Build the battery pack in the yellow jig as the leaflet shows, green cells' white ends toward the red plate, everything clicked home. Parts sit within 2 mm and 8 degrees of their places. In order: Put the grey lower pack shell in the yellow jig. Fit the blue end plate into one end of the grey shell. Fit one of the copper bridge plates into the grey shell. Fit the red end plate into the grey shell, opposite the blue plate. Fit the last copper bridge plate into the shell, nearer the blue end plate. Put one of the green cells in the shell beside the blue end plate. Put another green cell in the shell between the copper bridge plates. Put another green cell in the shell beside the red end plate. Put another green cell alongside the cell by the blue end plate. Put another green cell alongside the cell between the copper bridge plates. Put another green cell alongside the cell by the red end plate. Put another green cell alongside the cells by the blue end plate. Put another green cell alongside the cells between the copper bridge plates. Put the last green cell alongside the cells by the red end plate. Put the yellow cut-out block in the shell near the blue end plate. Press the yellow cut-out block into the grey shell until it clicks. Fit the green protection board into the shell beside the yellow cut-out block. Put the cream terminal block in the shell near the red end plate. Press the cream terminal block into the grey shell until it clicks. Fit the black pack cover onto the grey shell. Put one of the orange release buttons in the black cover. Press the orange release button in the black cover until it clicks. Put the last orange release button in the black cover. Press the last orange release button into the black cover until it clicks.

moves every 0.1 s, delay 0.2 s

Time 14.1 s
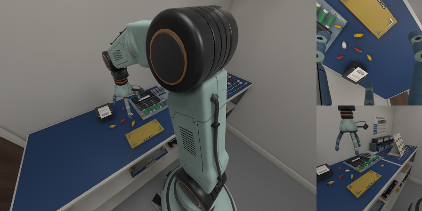C545 R458609351500600499434500424142t500418647i571541647m429541647e512519290

hold
B500499499
B501496498
B501491496
B501486493
B502482490
B503479489
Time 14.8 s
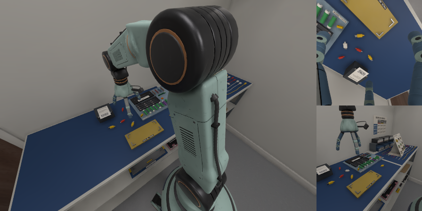C545 R458608351500600500434500424142t500418647i571541647m429541647e513519290

B503475487
B503472485
B504469484
B504467483
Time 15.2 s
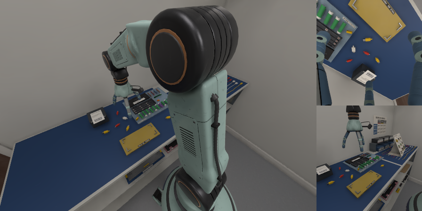C545 R458609351500600500434500424142t500418647i571541647m429541647e513519290

B504466482
B504464481
B504463480
B504462480
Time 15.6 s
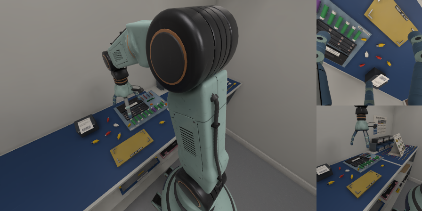C545 R458609351500600499434500424142t500418647i571541647m429541647e512519290

B504463481
B504464481
B504465481
B504467482
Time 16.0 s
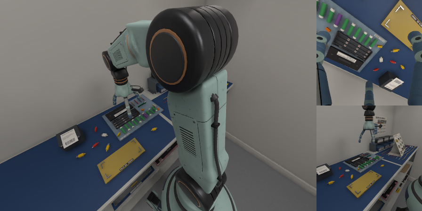C545 R458609351500600499434500424142t500418647i571541647m429541647e512519290

B504469484
B503471485
B503474486
B503478488
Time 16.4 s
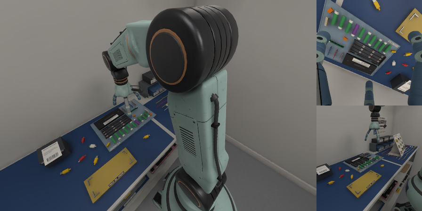C545 R458609351500600499434499424142t500418647i571541647m429541647e512519289

B502481491
B501485493
B501490494
B501494496
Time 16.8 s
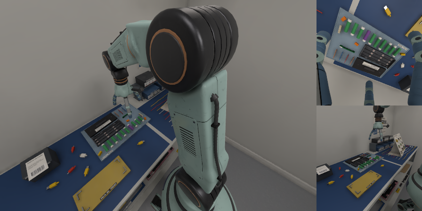C545 R458609351500600499434500424142t500418647i571541647m429541647e512519289

hold
hold
hold
hold
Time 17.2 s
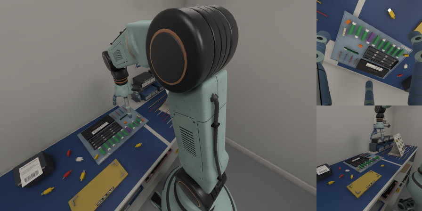C545 R458609351500600499434500424142t500418647i571541647m429541647e512519290

hold
R499499500t500502500i498499500m502499500
R498497499t500512500i490494500m510494500
R495496497i490494500m510494500
R492496496t500510499i491495499m509495499
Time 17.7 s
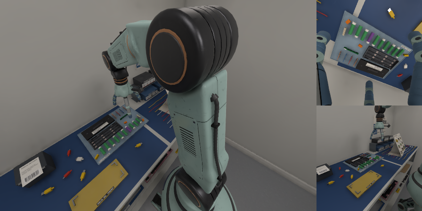C545 R458608351500600500434500424142t500419647i570540647m430540647e512519290

R488497494t500506499i491495499m509495499
R484498493t500505500i490495500m510495500
R480498491t500505500i489494500m511494500
R477498490t500507500i489494500m511494500
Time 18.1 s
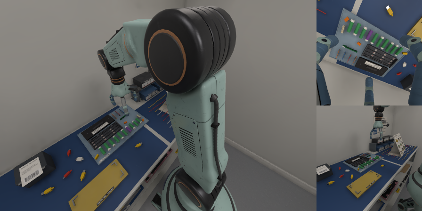C545 R454607349500600500434500424117t500433646i557533647m443533647e511519290

R476498488501500500500t500508500i490494500m510494500
R474499488t500509500i490494500m510494500
R474499488t500509500i490494500m510494500
R474500488500499499500t500509500i490494500m510494500
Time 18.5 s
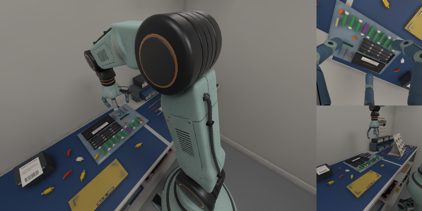C545 R443606344501600501434501425088t500442646i543525647m457525647e506521290

R474499488t500508500i490494500m510494500
R473500487t500512500i490494500m510494500
R474500487501500500500t500512500i490494500m510494500
R474501488t500512500i490494500m510494500
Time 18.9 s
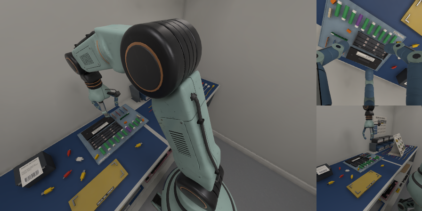C545 R433605339502600501435502424066t500452646i532519647m468519647e501523291

R474501488t500512500i495497500m505497500
R474503488t500512500i495497500m505497500
R474505488501500500500t500512500
R474508488t500507497i487493495m513493495
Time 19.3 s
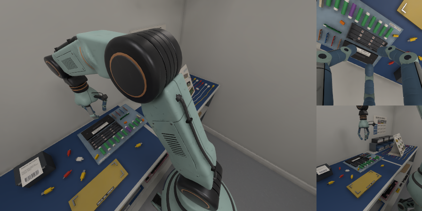C545 R422605334503600502435503424038t500467647i521512647m479512647e495526292

R476511488t500504500i499499500m501499500
R477513489500499500500t500508497i489494495m511494495
R479515490t500500502i505503502m495503502
R480518491501500500500
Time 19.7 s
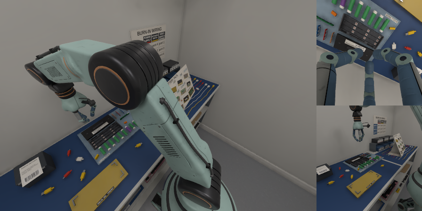C545 R411609328503600503435504424019t500479645i513508645m487508645e487531292

R482521491
R484522492t500499500
R486524493501500500500
R487525494
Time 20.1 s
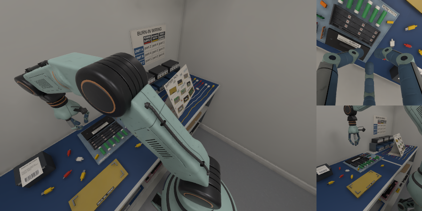C545 R402617324504600504436506424024t500479647i517510646m483510646e479536292

R489526495
R491527496500499500500
R493528497
R494528497501500499500
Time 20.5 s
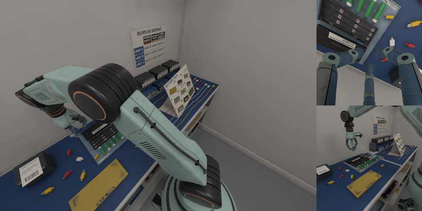C545 R396627321504600505436507424026t500479646i518511646m482511646e473542292

R495528497
R496527498
R498526499
R498524499501499500500
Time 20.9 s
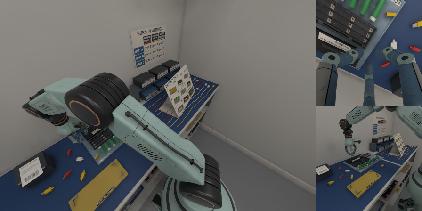C545 R393640320506600506436508423026t500479646i518511646m482511646e467547292

R499521499
R499516499
R500512500
R500510500
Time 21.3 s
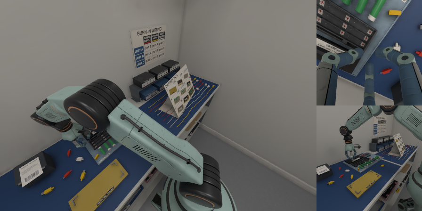C545 R392650319506600507437509423026t500479646i518511646m482511646e464551293

R500510500
R500509500
R500505500
hold
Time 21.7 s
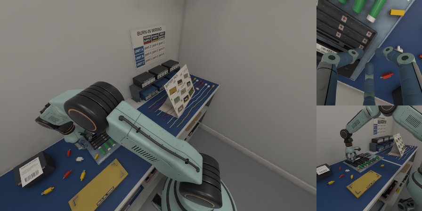C545 R392656319506600507437509423026t500479646i518511646m482511646e462553293

R500500500
hold
R500501500
R500506500
R500513500
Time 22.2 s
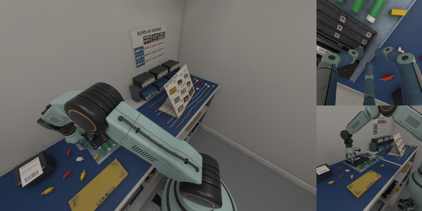C545 R392657319506600507437509423026t500479646i518511646m482511646e462554294

R500518501
R500519501
R501517500500501500500
R501513500
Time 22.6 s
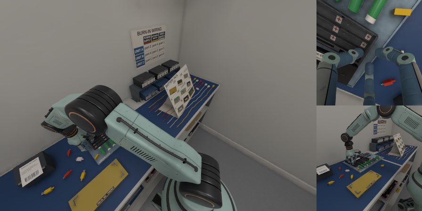C545 R392663320506600507437509423026t500479646i518511646m482511646e461556294

R501508500
R500503500
hold
Rt500505500i496498500m504498500
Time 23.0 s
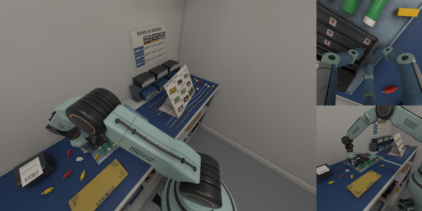C545 R393668320506600507436509424026t500479646i518511646m482511646e459559295

hold
Rt500505500i496497500m504497500
Rt500505500i496497500m504497500
Rt500504500i496497500m504497500
Ri495498500m505498500
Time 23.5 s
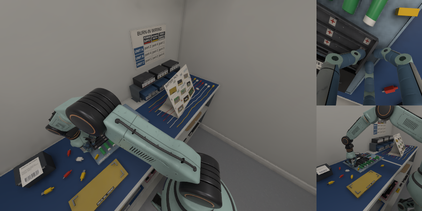C545 R392668320506600507436509424017t500484646i515509647m485509647e459559295

Rt500499500i495498500m505498500
Ri495497500m505497500
Ri495497500m505497500
Ri495496500m505496500
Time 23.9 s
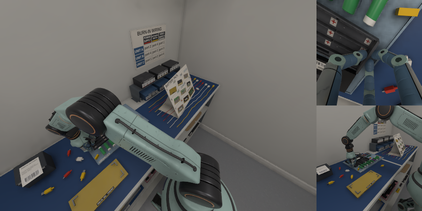C545 R392668320506600507436509424008t500487647i510506647m490506647e459559295

Rt500510495i489493492m511493492
Rt500519490i478487482m522487482
Rt500525484i471484472m529484472
Rt500524485i472484474m528484474
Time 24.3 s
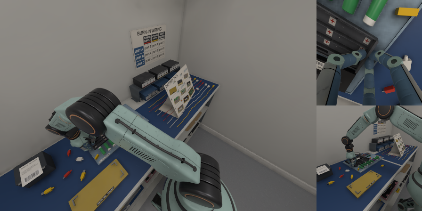C545 R392668319506600507436509424002t500487646i506503647m494503647e459559295

Rt500524485i472484475m528484475
R500500500
hold
hold
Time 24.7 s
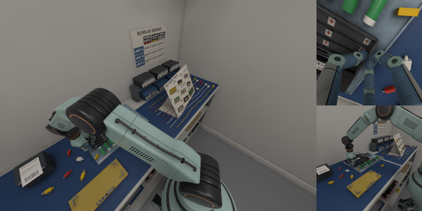C545 R392668320506600507436509424000t500488645i505503646m495503646e459559295

R500492500
R500484500
R503479498500502500500
R505477495500507500500
R509480490501516501500
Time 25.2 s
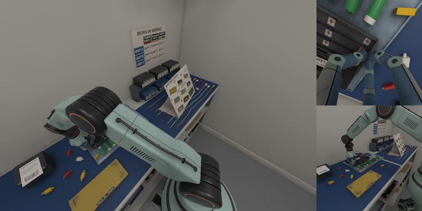C545 R392664320505600507436509424000t500488645i505503646m495503646e460557294

R513487487501526502500
R516492485500533503500
R516494484500536503500
R516496484500537502500
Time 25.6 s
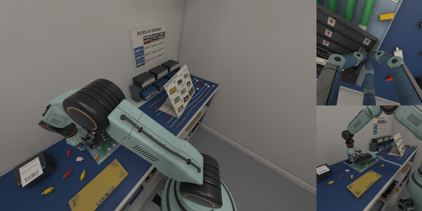C545 R396656316505600506420508441000t500488645i505503646m495503646e465550292

R516497485499537502500
R516498485499538502500
R517498484499538502500
R517498484499538502500
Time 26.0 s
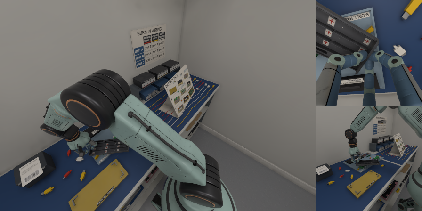C545 R404655309503600504400503493000t500488645i505503646m495503646e470543289

R517499484499537501500
R517500484499537501500
R516500484499538501500
R516499484498538501500
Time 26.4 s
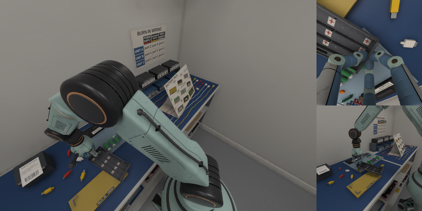C545 R411654302501600501413500549000t500488645i505503646m495503646e476537287

R517499484498538501500
R517501484498538501500
R516501484498538500500
R516501485497537500500
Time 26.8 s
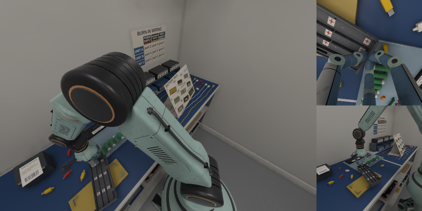C545 R419654295500600500453500588000t500488645i505503646m495503646e481532284

R516502485497537500500
R517503484497538500500
R517503484497537499500
R516505485497534499500
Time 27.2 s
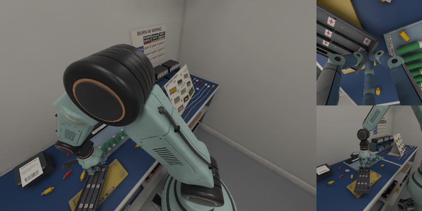C545 R426655288498600497509503599000t500488645i505503646m495503646e485529282

R514507486498530500500
R512511488498521500500
R509512492499511499500
R504507496499504499500
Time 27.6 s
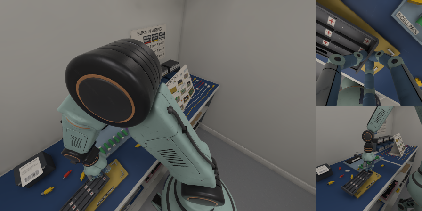C545 R433657281496600495557506582000t500488645i505503646m495503646e488527280

R501502499
hold
R500500500500500501500
hold
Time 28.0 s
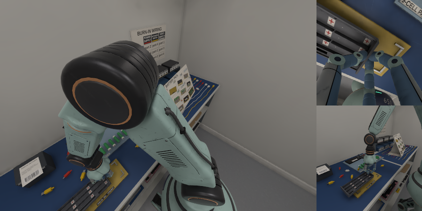C545 R435661279497600494566506575000t500488645i505503646m495503646e487527280

R500500500500500500500
hold
R501500501
R504500505
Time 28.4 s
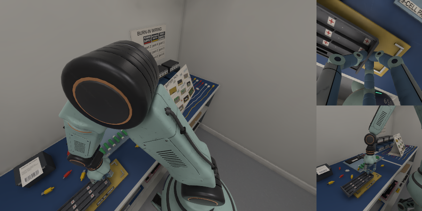C545 R435661279496600495566507575000t500488645i505503646m495503646e487527280

R508500510
R513501516500500499500
R517502519
R516503519
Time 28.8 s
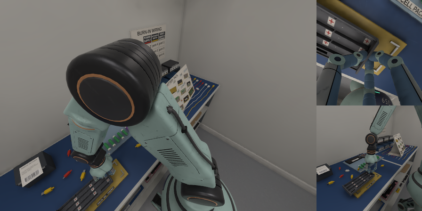C545 R438661282497600495566506575000t500488645i505503646m495503646e488527281

R514505517501500499500
R509506511
R504507504
R501507501
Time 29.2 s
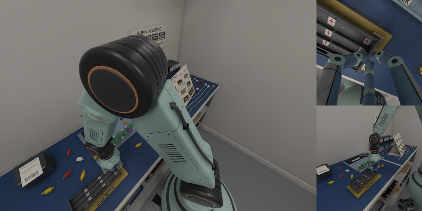C545 R444663290498600495566505575000t500488645i505503646m495503646e490527284

R500506500
R500506500
R501505500t500518490i478487483m522487483
R500503500t500506497i492495495m508495495
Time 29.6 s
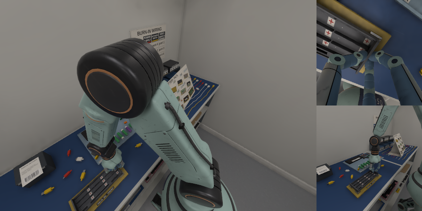C545 R445666291498600495566505575000t500488645i505503646m495503646e488528285

Rt500499500i501501500m499501500
Rt500497500i503501500m498501500
Rt500495500i504502500m496502500
Rt500493500i508504500m492504500
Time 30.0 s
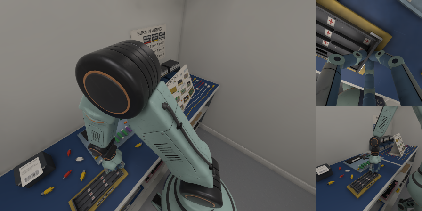C545 R445667291498600495566505575003t500486646i506504646m493504646e487529285

Ri508504500m492504500
Rt500500501
hold
hold
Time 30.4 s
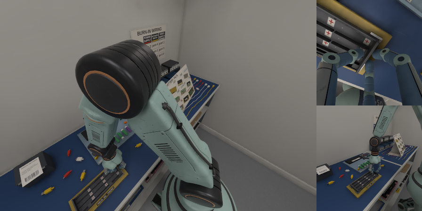C545 R445667291498600495566505575019t500480646i514508646m486508646e487529285

hold
hold
R500492500
R500484501t500499500m499500500
R499480506
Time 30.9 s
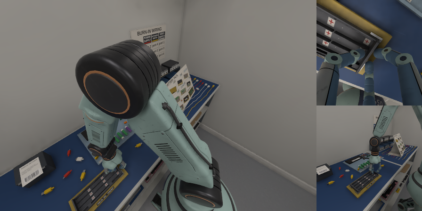C545 R445667291498600495566505575020t500482647i516509646m485509646e487529285

R498479514
R495482532
R491486550501500500500
R490491561
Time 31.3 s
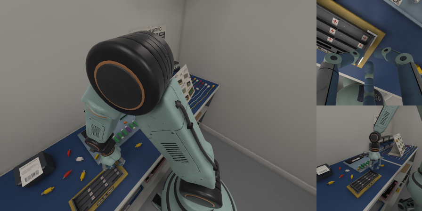C545 R444659294498600495566505575021t500481647i516509646m484509646e493525285

R489495565501499499500
R489498566502499499500
R489498567502499499500
R489499566
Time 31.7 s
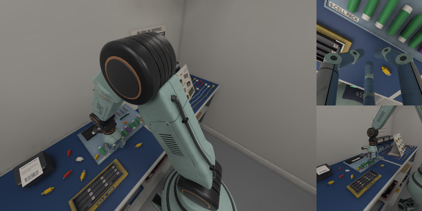C545 R440654318498600495565505576021t500481647i516509646m484509646e492528293

R489501566502500499500
R489502567
R489503567502499500500
R489504565503499500500
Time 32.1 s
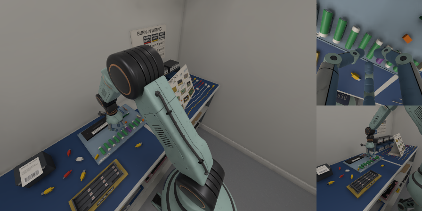C545 R435653347500600497565503576021t500481647i516509646m484509646e487537306

R489505565
R490507561502499500500
R491510554
R493512538
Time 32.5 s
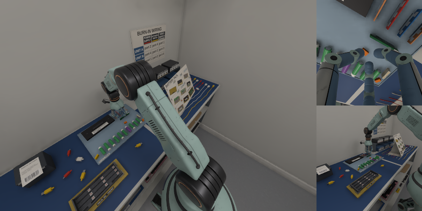C545 R429654376500600499564501577021t500481647i516509646m484509646e482552322

R496512521
R498507509
R499502502501500500500
hold
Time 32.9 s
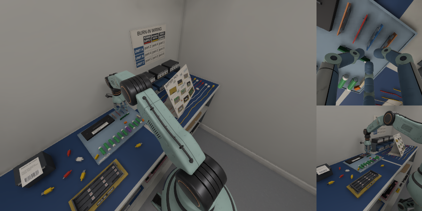C545 R427659393500600499563500577021t500481647i516509646m484509646e479568331

hold
hold
hold
R498508499
R497515499
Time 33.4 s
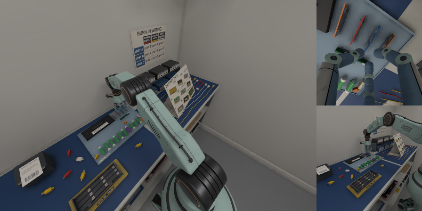C545 R426659394500600500563500577021t500481647i516509646m484509646e479569332

R498518500
R499516500
R500509500
R500503500
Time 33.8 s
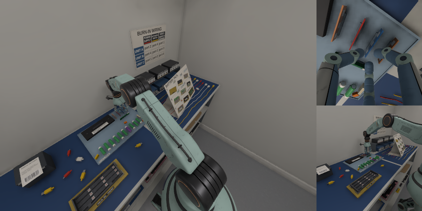C545 R426665394500600500563500577021t500481647i516509646m484509646e478571332

hold
Rt500505500i496498500m504498500
R500501500
Rt500505500m504498500
Rt500505500i496498500m504498500
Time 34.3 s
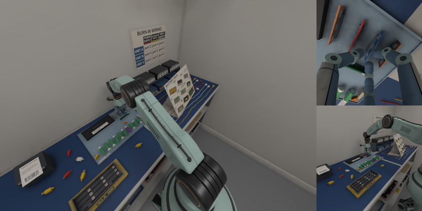C545 R425667394500600500563500577019t500482647i515509646m484509646e477573333

Rt500505500i496498500m504498500
Rt500505500i496498500m504498500
Rt500502500i496497500m504497500
Rt500500499i496497500m500499500
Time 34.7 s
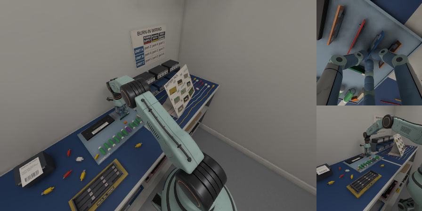C545 R425667394500600500563500577008t500489647i511506647m489506647e477573333

R500500500i495496499
Rt500504498i498498498m503498498
Rt500508497i494496496m508496496
Rt500511496i491494494m512493494
